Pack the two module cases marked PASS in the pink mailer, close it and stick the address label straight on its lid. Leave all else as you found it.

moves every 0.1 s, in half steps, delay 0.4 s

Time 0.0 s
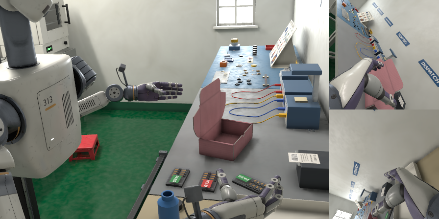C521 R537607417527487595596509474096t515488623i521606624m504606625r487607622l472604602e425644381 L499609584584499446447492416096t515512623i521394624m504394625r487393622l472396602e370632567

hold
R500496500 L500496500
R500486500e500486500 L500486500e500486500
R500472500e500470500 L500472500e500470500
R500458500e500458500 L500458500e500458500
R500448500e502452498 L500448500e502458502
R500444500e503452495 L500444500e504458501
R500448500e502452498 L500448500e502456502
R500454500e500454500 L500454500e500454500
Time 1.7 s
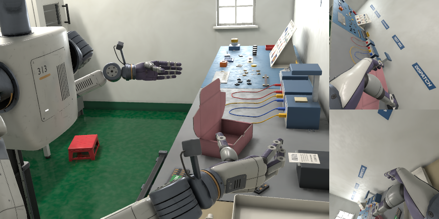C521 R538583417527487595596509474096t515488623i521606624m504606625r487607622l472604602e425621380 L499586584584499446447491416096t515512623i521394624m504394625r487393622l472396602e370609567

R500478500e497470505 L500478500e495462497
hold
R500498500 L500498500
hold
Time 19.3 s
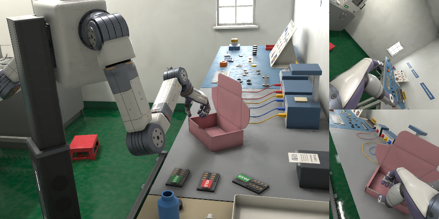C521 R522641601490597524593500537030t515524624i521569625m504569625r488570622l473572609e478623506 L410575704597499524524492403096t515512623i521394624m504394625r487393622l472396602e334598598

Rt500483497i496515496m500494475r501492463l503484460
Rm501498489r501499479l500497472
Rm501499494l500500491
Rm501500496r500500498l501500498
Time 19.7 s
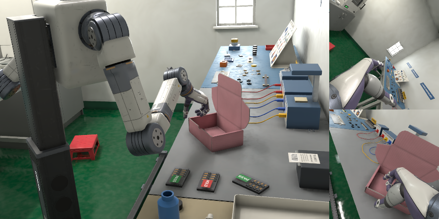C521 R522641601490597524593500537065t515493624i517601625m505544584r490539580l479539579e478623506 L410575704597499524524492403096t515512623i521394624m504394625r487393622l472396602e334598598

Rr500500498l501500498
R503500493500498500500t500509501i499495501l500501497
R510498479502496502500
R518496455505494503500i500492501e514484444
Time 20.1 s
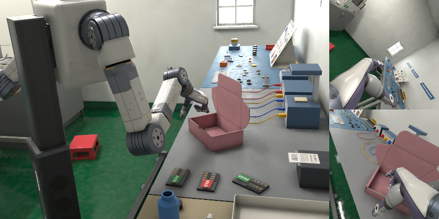C521 R522641601490597524593500537071t515488623i515606624m506543575r490540567l479538562e478623506 L410575704597499524524492403096t515512623i521394624m504394625r487393622l472396602e334598598

R529496428509492504500t500504501i500493502m500500499r500501500e516472410
R536498406510488506500t500501500i500497500e515460388
R541500394510486506500i500499500e513446378
R543502394510488506500t500499500
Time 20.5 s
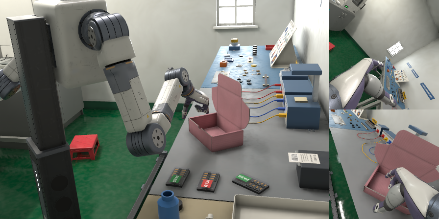C521 R523641597489596525592501539060t515497624i515600625m506543575r490540566l479539560e479622501 L410575704597499524524491403096t515512623i521394624m504394625r487393622l472396602e334598598

R543506394510488506500m500500501
R543508394510490506500
R541508394510490506500
R541512394508490506500
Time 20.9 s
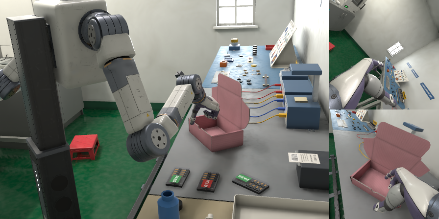C521 R532641574482593531588501548057t515497624i515596625m506543574r490540566l479539560e482612477 L410575704597499524524492403096t515512623i521394624m504394625r487393622l472396602e334598598

R541514394507490505500
R542514396507492505500e509414442
R542514396507492505500e503434460
R543516394507492505500e492464475
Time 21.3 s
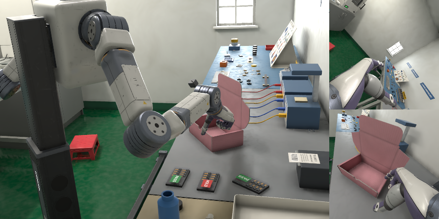C521 R539642556476591534585502553058t515497625i515596625m506543575r490540566l479539560e483594457 L410575704597499524524492403096t515512623i521394624m504394625r487393622l472396602e334598598

R541518394507492505500e484496491
R540520397507490505500
R540522397507490505500
R540524398507490505500
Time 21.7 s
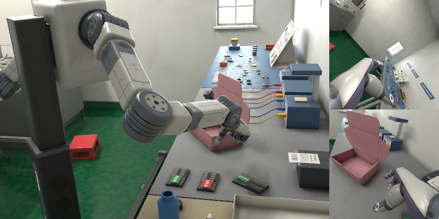C521 R549645532472588538581501559058t515497625i515596625m506543575r490540566l479539560e484580448 L410575704597499524524492403096t515512623i521394624m504394625r487393622l472396602e334598598

R538526407507490505500
R532524423507490505500
R521518448
R510512471502496502500
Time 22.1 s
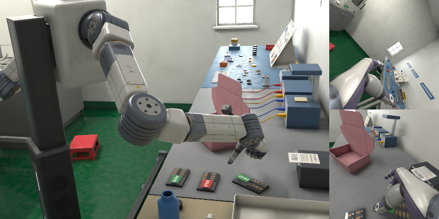C521 R557650511466585540577500564058t515497625i515596625m506543575r490540566l479539560e482585450 L410575704597499524524492403096t515512623i521394624m504394625r487393622l472396602e334598598

R503508487
hold
hold
hold
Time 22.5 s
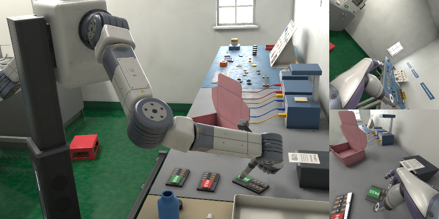C521 R561653502463583542574499567058t515497625i515596625m506543575r490540566l479539560e486588454 L410575704597499524524492403096t515512623i521394624m504394625r487393622l472396602e334598598

R500506502t500504500i500495500
R497514503
R495526505i500495500
R493534506i500499500
R494536508t500504500i500495500m500500499
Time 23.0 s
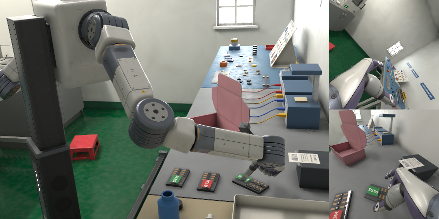C521 R561654501463583542574500567056t515498625i515595625m506543575r490540566l479539560e486589454 L410575704597499524524492403096t515512623i521394624m504394625r487393622l472396602e334598598

R495534505t500502500i500499500
R497524503t500504500i500495500
R498514502t500500499i500502500
R498506502
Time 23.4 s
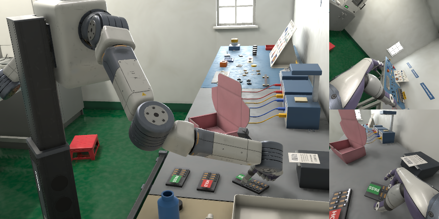C521 R559661503463583542574500567048t515503625i515589625m506543574r490540566l479539560e486592457 L410575704597499524524492403096t515512623i521394624m504394625r487393622l472396602e334598598

Rt500499500
hold
hold
hold
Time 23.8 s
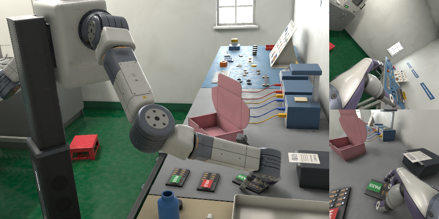C521 R559663503463583542574500567048t515504624i515590625m506543574r490540566l479539560e486594459 L410575704597499524524492403096t515512623i521394624m504394625r487393622l472396602e334598598

Rt500512500i500488500
hold
Rt500511500i500489500
Rt500501500i500498500
Rt500508499i501491499m500500498r500500498l500500498
Rt501516498i502484498m500500497r500500497
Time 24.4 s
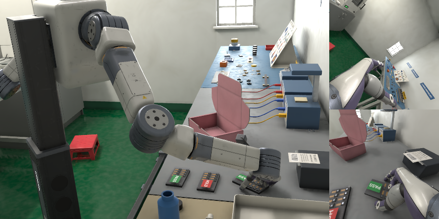C521 R559663503463583542574500567036t515512625i515581626m506543574r490540566l479539560e486594459 L410575704597499524524492403096t515512623i521394624m504394625r487393622l472396602e334598598

Rt501519497i502481497m500500497l501500497
Rt502521496i502479496m500500497r500500497
R500496500i502478496m500500497r500500497l501501498
R500490500m500500497l501500498
R499476504m500500497r500500497l500500498e498482484
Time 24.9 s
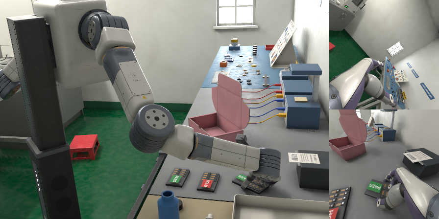C521 R559663503463583542574500567033t515514624i515579625m507543571r490540563l479539557e486594459 L410575704597499524524492403096t515512623i521394624m504394625r487393622l472396602e334598598

R497458513500504500500
R491446533500508502500t501521497m500500497r500500497l500500498
R484442557500512502500
R477448581500514500500m500501497r499501498l500501498
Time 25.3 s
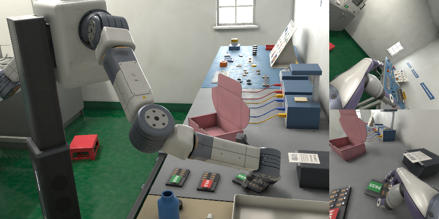C521 R559662503463583542574500567032t515514624i515579625m507543568r490540561l479540555e486593457 L410575704597499524524492403096t515512623i521394624m504394625r487393622l472396602e334598598

R473458598500514500500
R472468609500512500500e503476487
R470472611500512500500i502479496m500501499r500501499l500501499e519476492
R470474611502512500500e529480500
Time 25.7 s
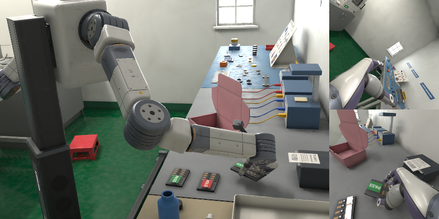C521 R557652511465583544578500562032t515514624i515579625m507543565r491540558l479540553e482587451 L410575704597499524524492403096t515512623i521394624m504394625r487393622l472396602e334598598

R470478611502510500500e531494509
R470482611500510500500t502521497r500502499e528518524
R470484611500510502500e515550540
R472486613502510502500
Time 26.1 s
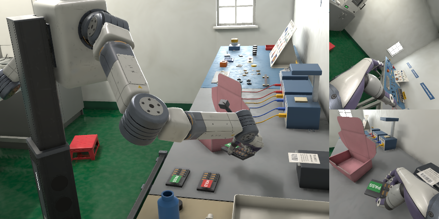C521 R550645536470583546584500555033t515514624i515579625m507545563r490542556l478541551e485582449 L410575704597499524524492403096t515512623i521394624m504394625r487393622l472396602e334598598

R474490613500510500500
R477494614500512500500
R479496616500512500500
R482504611500512500500
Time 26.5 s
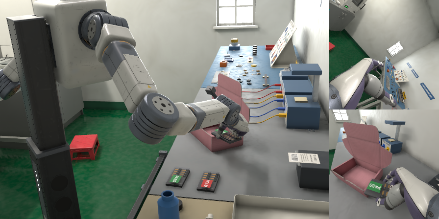C521 R545641559472583549587500549033t515514624i515579625m507545563r490543556l478541551e488590457 L410575704597499524524492403096t515512623i521394624m504394625r487393622l472396602e334598598

R489514605500514498500
R493520586500514498500
R499518558500510500500
R503514530500506500500
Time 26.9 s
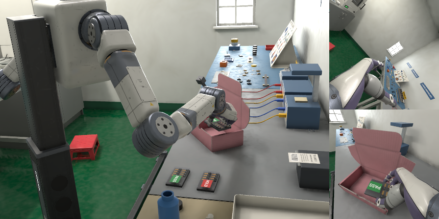C521 R541640579475583551590500543033t515514624i515579625m507545563r490543556l478541551e487608476 L410575704597499524524492403096t515512623i521394624m504394625r487393622l472396602e334598598

R503508514
hold
hold
hold
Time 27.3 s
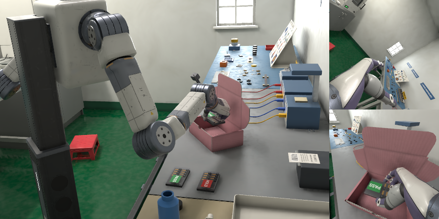C521 R540644595479583552593500536033t515514624i515579625m507545563r490543556l478541551e485617490 L410575704597499524524491403096t515512623i521394624m504394625r487393622l472396602e334598598

R500508500
R500518500
R498534500
R500548500
R500556500
